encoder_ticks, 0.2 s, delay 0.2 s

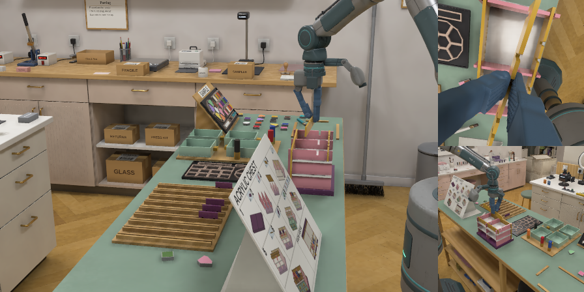R joints 38 29 96 -1 57 -128, 468 -341 1068, -4 1 -100, -100 -2 4, 4. Torso joints 235. Base. Camera 203 1395 1522, 30 -91 -30, -95 -31 -1
2475,2374,3140,2037,2698,591,4,235,0,0,2048

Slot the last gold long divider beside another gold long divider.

2502,2399,3173,2021,2641,510,0,235,0,0,2048
